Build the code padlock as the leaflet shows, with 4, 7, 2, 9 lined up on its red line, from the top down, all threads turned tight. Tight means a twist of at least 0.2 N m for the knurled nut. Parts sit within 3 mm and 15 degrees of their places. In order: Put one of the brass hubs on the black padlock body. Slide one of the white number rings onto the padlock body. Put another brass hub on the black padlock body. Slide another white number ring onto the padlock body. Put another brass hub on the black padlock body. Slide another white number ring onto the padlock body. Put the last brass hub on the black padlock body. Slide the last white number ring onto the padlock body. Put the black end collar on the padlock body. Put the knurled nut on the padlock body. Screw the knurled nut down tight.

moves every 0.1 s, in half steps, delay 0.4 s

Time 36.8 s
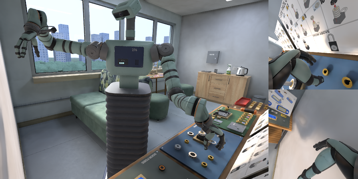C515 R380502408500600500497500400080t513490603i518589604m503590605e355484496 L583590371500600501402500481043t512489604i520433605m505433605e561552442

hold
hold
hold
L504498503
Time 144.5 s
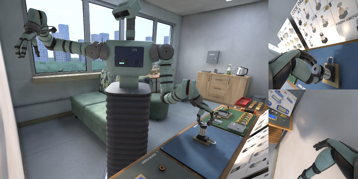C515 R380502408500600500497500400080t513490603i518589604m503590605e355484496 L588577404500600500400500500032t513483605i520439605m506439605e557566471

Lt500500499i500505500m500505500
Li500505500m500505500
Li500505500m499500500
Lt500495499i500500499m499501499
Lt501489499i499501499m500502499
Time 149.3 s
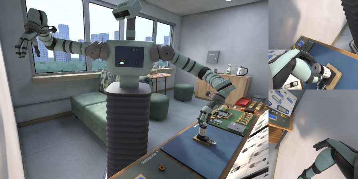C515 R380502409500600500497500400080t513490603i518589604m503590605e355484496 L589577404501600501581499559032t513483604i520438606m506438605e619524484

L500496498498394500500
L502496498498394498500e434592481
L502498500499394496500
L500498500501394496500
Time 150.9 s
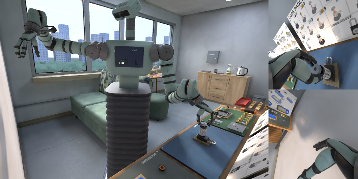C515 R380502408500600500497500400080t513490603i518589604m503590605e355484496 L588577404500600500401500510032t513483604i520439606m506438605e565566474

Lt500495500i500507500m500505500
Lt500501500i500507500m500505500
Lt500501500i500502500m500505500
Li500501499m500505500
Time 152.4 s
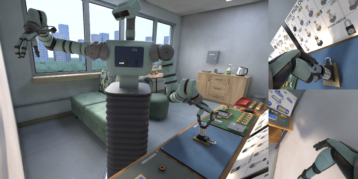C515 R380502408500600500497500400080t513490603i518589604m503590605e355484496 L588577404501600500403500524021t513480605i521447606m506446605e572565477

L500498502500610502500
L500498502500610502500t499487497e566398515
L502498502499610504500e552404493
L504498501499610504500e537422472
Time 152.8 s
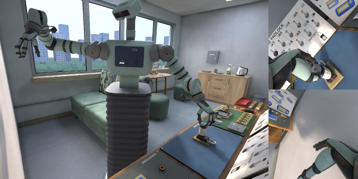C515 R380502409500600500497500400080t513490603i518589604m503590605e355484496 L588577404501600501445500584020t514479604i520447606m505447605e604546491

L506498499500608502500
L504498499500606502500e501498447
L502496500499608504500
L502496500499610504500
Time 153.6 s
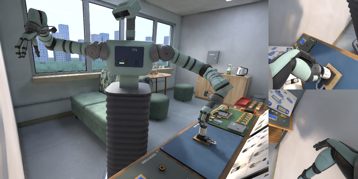C515 R380502409500600500497500400080t513490603i518589604m503590605e355484496 L588577404500600500592500539020t513479604i521447606m505447605e620521479

L502496500500526500500
hold
hold
hold
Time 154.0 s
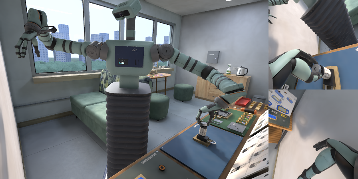C515 R380502408500600500497500400080t513490603i518589604m503590605e355484496 L588577404499600500597500477020t513479604i521447606m505446605e616522467

hold
hold
hold
hold
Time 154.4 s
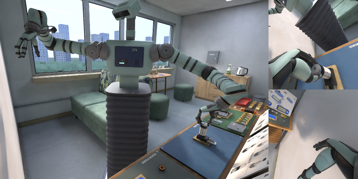C515 R380502408500600500497500400080t513490603i518589604m503590605e355484496 L588577404499600500594501466020t513479604i521447606m505446605e616522464

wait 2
Lt499493498i499505498m500503499
L500498502500498500500t500499500i500501500m500501500
L500498502500494500500t500501500i500499500m500499500
L502498502500488500500t500501500i500498500m500498500
L502498502500470498500t500502500i500498500m500498500
L502498502500446498500t500503500i500498500m500498500
L502498502500422500500t500504500i499493500m500494500
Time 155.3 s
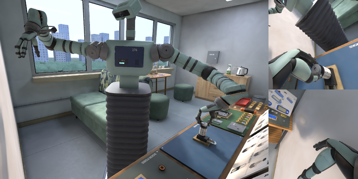C515 R380502408500600500497500400080t513490603i518589604m503590605e355484496 L588577404499600500594501467021t513480604i521446606m505446605e616522464

L502498502500404500500t500502500i499493499m500494500e517498580
L502496502498396500500i499495499m500496500
L500496502498394500500i500499499
L499498504498396500500i500501500e512474561
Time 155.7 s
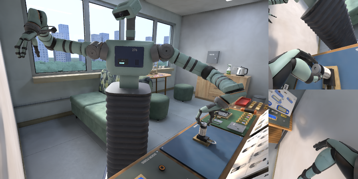C515 R380502408500600500497500400080t513490603i518589604m503590605e355484496 L588578404501600501600500490026t513481605i521443606m505443605e617522469

L499498504498396500500e504488549
L496498501498396500500
L496498499498396500500e472566532
L500496498496394499500
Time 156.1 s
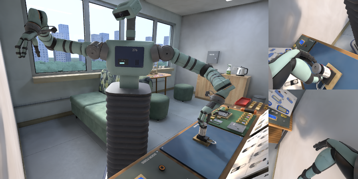C515 R380502409500600500497500400080t513490603i518589604m503590605e355484496 L588578404501600501579498562033t513484605i520437605m505438605e621519485

L502496498496392497500
L500496500498392498500
L500496500500394498500
L500496498500394498500e388612441
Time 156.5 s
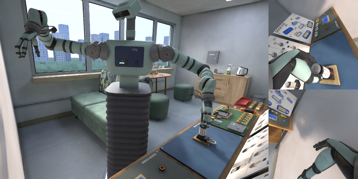C515 R380502409500600500497500400080t513490603i518589604m503590605e355484496 L588578404500600502512498599033t513484605i520438605m505438605e619523494

L500498498501396496500
L498498500503412496500
L496498501503434496500
L498500502503464496500
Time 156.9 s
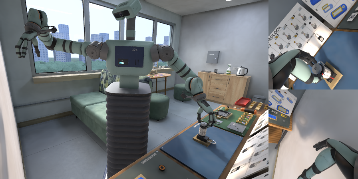C515 R380502409500600500497500400080t513490603i518589604m503590605e355484496 L588577404498600500436499577033t513484605i520438605m505438605e606544490

hold
L502498502500498498500
hold
Lt500497500i500503500m501503500
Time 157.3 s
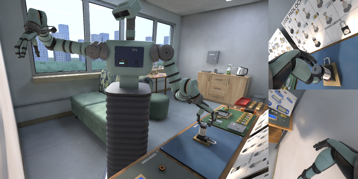C515 R380502408500600500497500400080t513490603i518589604m503590605e355484496 L588577404499600500403499522033t513484605i520438605m505438605e577563477

Lt500495500i500505500m501505500
Lt500495500i500505500m500505500
Lt500495500i500505500m500505500
Lt500501500i500505500m500506500
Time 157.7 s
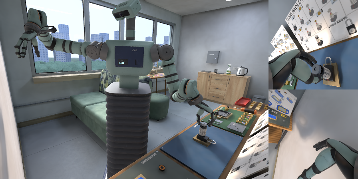C515 R380502409500600500497500400080t513490603i518589604m503590605e355484496 L588577404500600500401500517033t513484605i520438605m505438605e574564476

Li500505500
Lt500496499i500501499m500501499
Lt500489498i499502499m500502498
Lt501483496i499504498m499504497
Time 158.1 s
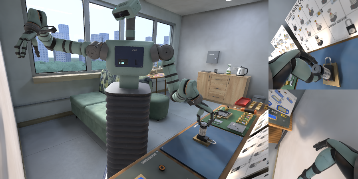C515 R380502408500600500497500400080t513490603i518589604m503590605e355484496 L588577404500600500401500517023t513480605i520444605m505443606e574564476

Li499506499m499506498
L502496502500504500500i499506498
L504496501500526500500t501489497m500506498
L504496501498554500500t500491498i499505499m500505498e609456541
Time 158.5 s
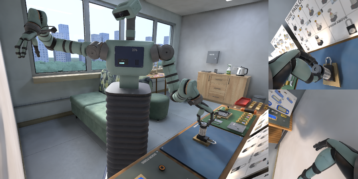C515 R380502408500600500497500400080t513490603i518589604m503590605e355484496 L588577404500600500401500517022t513480605i520445605m506445605e574564476

L504498503500580502500t500489497m500505498
L503498505502598502500t500488497i499505499m500506498
L501498504500606502500t500486496i499506498
L502498502500608502500
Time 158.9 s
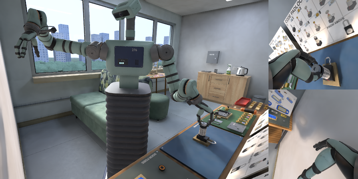C515 R380502408500600500497500400080t513490603i518589604m503590605e355484496 L588577404500600500403500525020t513478604i520445605m505445605e578562478

L502498502500610502500t499486496
L502498502499610504500i499507498
L500498502499608504500
L502498502500604502500e536400468
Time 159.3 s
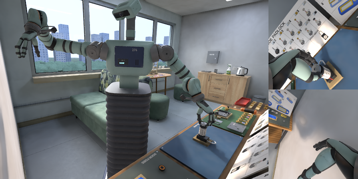C515 R380502409500600500497500400080t513490603i518589604m503590605e355484496 L588578404501600500441500581020t514478604i520445605m505446605e607543489

L506498499500598502500
L507496497500596502500
L502496498500600502500
L500496500499606504500t498487497
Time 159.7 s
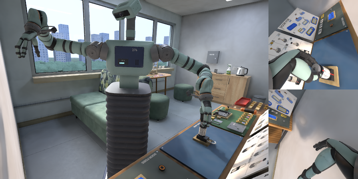C515 R380502409500600500497500400080t513490603i518589604m503590605e355484496 L588578404501600501519499598020t514477604i520445605m505445605e621518492

L502496500500608502500
L502496498500608502500
L500496498500596500500
L498496500500578500500
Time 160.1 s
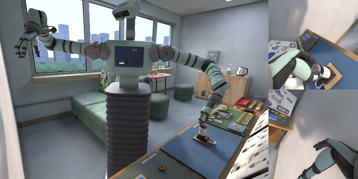C515 R380502409500600500497500400080t513490603i518589604m503590605e355484496 L588578404501600500581499559020t514477604i520445605m505445605e623513483

L500496500500548500500
L500496500500520498500
hold
hold
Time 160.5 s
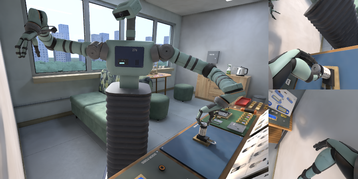C515 R380502408500600500497500400080t513490603i518589604m503590605e355484496 L588578404500600499598500478020t513477604i520445605m505445605e617519465

hold
hold
hold
L498496502
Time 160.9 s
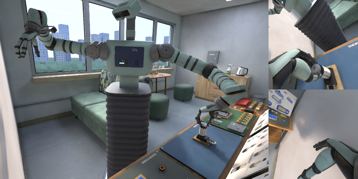C515 R380502408500600500497500400080t513490603i518589604m503590605e355484496 L588578404500600500593500464020t513477604i520445605m505445605e616519463

hold
hold
hold
Le493518503
Le485540508
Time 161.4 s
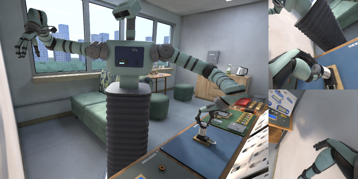C515 R380502408500600500497500400080t513490603i518589604m503590605e355484496 L588578404500600500593500464020t513477604i520445605m505445605e616519463

Le480548509
Le477550506
Le475544502
hold
L500496502
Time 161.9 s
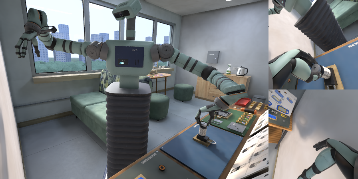C515 R380502408500600500497500400080t513490603i518589604m503590605e355484496 L588578404500600500593500464020t513477604i520445605m505445605e614526464

L500496502500500500500
hold
Lt498488496
Lt499493498i500504499m500504499
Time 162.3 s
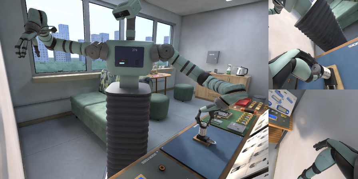C515 R380502408500600500497500400080t513490603i518589604m503590605e355484496 L588578404500600500593500464020t513477604i520445605m505445605e611532465

L500496502500498500500t500499500i500501500m500501500
L500496502500496500500t500501500i500499500m500499500
L500496502500494500500t500501500i500498500m500498500
L500496502500484500500t500502500i500497500m500497500
L502496502500464500500t500502500i500497500m500497500
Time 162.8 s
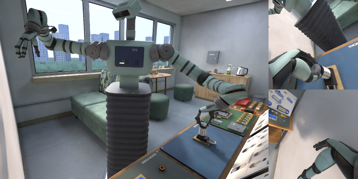C515 R380502408500600500497500400080t513490603i518589604m503590605e355484496 L588578404500600500594500465021t513478604i520445605m505444605e611532465

L502498502500440500500t500504500i500496500m500496500e500522549
L499498504500420500500t500503500
L499498504500406500500t500502500
L500498502500402500500e491528580
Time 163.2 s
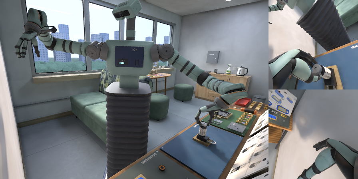C515 R380502408500600500497500400080t513490603i518589604m503590605e355484496 L588577404500600500598500480026t513481605i520442605m505441606e611532468

L500498502498402500500
L500498502498402500500m501500500e478530571
L500498502498402500500
L500498502498400500500e464538547
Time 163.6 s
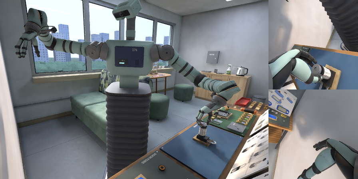C515 R380502409500600500497500400080t513490603i518589604m503590605e355484496 L588577404501600501593499537032t513483605i520439605m505439606e611536479

L498498500498400500500e449548528
L498498500500402500500
L500498500500402500500e427560490
L500498500500400498500
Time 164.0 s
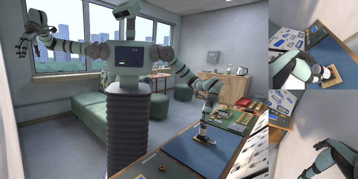C515 R380502409500600500497500400080t513490603i518589604m503590605e355484496 L588577404500600501543499590032t513483605i520439605m506439606e607542494

L498498500500400498500
L498498500500400498500
L498498500502400498500
L498498500503400496500e384526418
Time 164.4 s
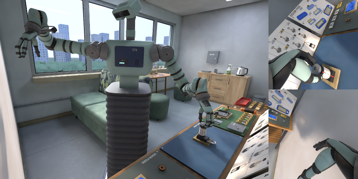C515 R380502409500600500497500400080t513490603i518589604m503590605e355484496 L588577404499600500461499592032t513483605i520439605m506439606e590557495

L498498500503410496500
L498498500503428496500
L498498502502450498500
L498498502502476498500
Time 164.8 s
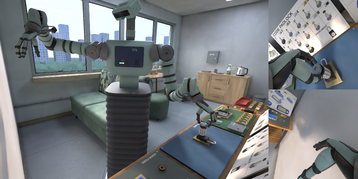C515 R380502409500600500497500400080t513490603i518589604m503590605e355484496 L588577404498600499412499548032t513483605i520439605m506439606e570566485

hold
hold
L502498500
L502498500t500494500i500505500m500506500
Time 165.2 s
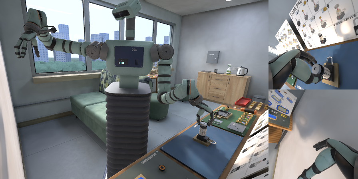C515 R380502408500600500497500400080t513490603i518589604m503590605e355484496 L588577404499600499400499502032t513483605i520439605m506439606e551567471

hold
Li500505500m500506500
Lt500495500i500505500m500501499
Lt500500499i500505500
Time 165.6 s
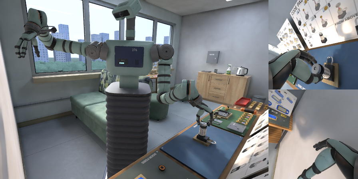C515 R380502409500600500497500400080t513490603i518589604m503590605e355484496 L588577404500600500400500501032t513483605i520439605m506439606e550566470

Lt500494498i499503499m499505498
Lt501489497i499505498m499508498
Li499504498
L502498502500512500500t501488497i499505498e520502512
L502498502500538500500i499505499
L504496501500566500500e589502560
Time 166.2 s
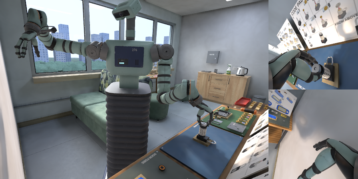C515 R380502408500600500497500400080t513490603i518589604m503590605e355484496 L588577404500600500400500501022t513478604i521444606m506443605e550566470

L504496501500590502500t500487497i499506499m500507498e633486579
L504498503500604502500t500485496i499507498m500508497
L502498502499608504500t501483495i499508498
L502498502499610504500m500508497
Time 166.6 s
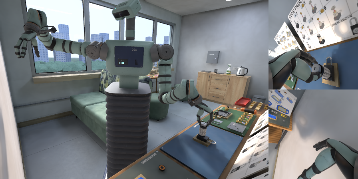C515 R380502408500600500497500400080t513490603i518589604m503590605e355484496 L588577404501600500401501514020t513477604i520444605m505444605e555567474

L502498502500610502500
L500498500500608502500t500483495
L500496500499608504500e581416512
L502496500499600504500
